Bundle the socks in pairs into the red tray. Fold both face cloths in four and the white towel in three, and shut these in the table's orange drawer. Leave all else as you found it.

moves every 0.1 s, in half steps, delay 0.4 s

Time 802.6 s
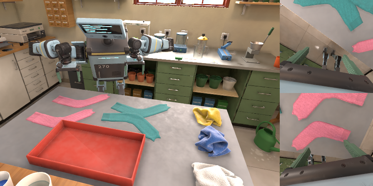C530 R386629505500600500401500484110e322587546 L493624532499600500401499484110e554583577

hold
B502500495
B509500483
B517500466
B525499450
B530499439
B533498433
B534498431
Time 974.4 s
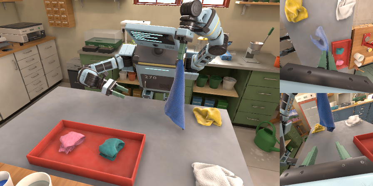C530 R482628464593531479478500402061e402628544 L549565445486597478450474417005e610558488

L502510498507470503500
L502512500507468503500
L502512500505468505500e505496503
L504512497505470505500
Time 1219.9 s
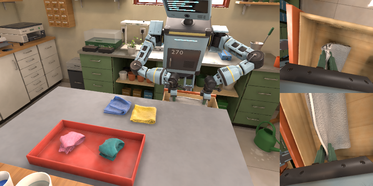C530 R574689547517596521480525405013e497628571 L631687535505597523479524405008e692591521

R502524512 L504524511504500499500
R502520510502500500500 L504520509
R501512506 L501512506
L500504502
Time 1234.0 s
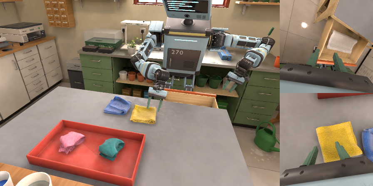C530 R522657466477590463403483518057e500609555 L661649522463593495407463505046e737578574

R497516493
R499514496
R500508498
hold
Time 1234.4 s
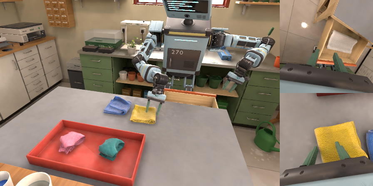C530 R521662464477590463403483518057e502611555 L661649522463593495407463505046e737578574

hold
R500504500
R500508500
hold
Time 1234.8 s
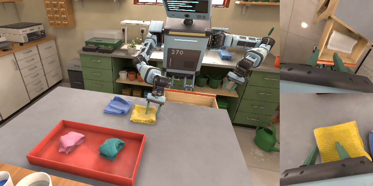C530 R521665463477590463403483518057e504611554 L661649522463593495407463505046e737578574

hold
hold
R500504500
R500508500
R500508500
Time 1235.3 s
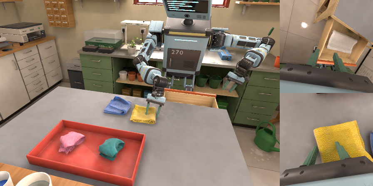C530 R521665463477590463403483518057e504612554 L661649522463593495407463505046e737578574

hold
hold
R500504500
R500506500
hold
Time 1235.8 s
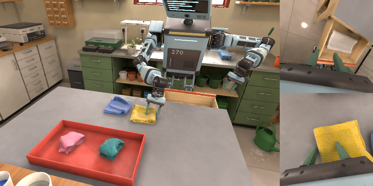C530 R521666463477590463403483518057e504612554 L661649522463593495407463505046e737578574

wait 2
R500504500500500500494
hold
R502504500500500498500
R502504500
R502504500500500498490
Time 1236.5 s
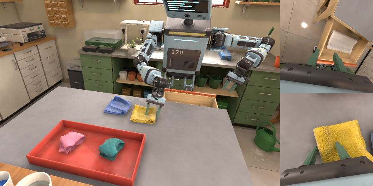C530 R521667463477590462403483518058e504612554 L661649522463593495407463505046e737578574

hold
hold
hold
R504504499502500498490
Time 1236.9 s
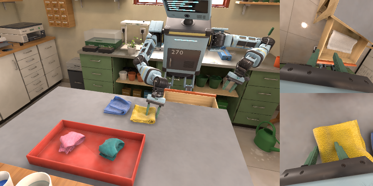C530 R520667463476590462403482519052e504612555 L661649522463593495407463505046e737578574

hold
hold
R504506499
R504506499500498498490
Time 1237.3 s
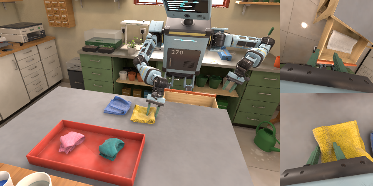C530 R520667463476589462403482519037e504612555 L661649522463593495407463505046e737578574

hold
R504508501500500498500
hold
hold
R504508499502500498490
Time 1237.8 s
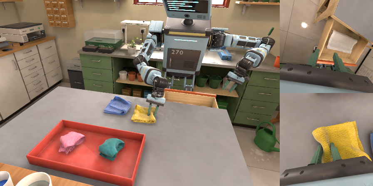C530 R520666463476589462403482519025e504612554 L661649522463593495407463505046e737578574

hold
hold
hold
R506508501500498498491
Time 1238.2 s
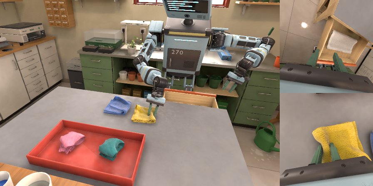C530 R520666463476589462403482519026e504612555 L661649522463593495407463505046e737578574

hold
hold
hold
R504510499502500498493
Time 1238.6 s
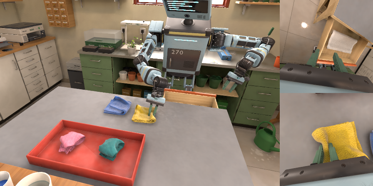C530 R520666463476589462404482519015e505612554 L661649522463593495407463505046e737578574

hold
hold
hold
hold
hold
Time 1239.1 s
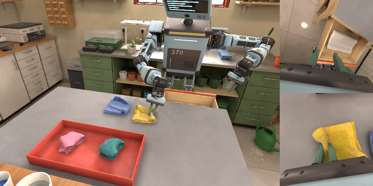C530 R520666463475589462404481519014e504612554 L661649522463593495407463505046e737578574

R504502501
R504494501
R502486502
R502478502
R502474500e489484498
R500472500
R498466502500498498500
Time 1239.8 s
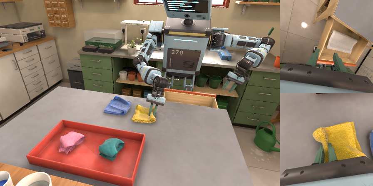C530 R520666463476589462403482519014e504612554 L661649522463593495407463505046e737578574

R501464506501494496500
R501460506501492494500
R503458507501492494500
R502460508501492494500
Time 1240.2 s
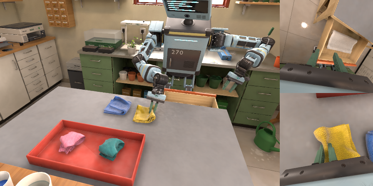C530 R521660463476590462403482519013e502609554 L661649522463593495407463505046e737578574

R503468506501492494500
R500480502
hold
R500500500500498500500
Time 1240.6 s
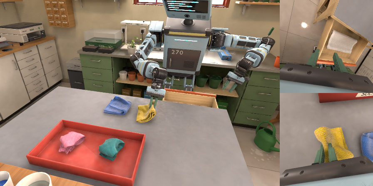C530 R521652464482590462402486514013e498607555 L661649522463593495407463505046e737578574

hold
hold
hold
hold
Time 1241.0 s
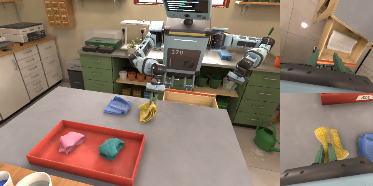C530 R521647465486591461401489511013e496606555 L661649522463593495407463505046e737578574

R528500499500494498500
R557498497500488498500
R575496496500484498500
R578496493499482496500
R580498495499480496500e533494483
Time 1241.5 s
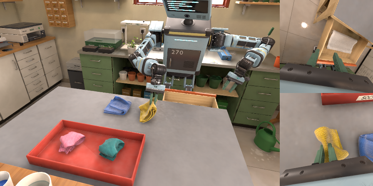C530 R523647465487591461401489509013e497606555 L661649522463593495407463505046e737578574

R583498496499478496500
R581496497499478496500
R579498499500476498500
R576498502498474498500
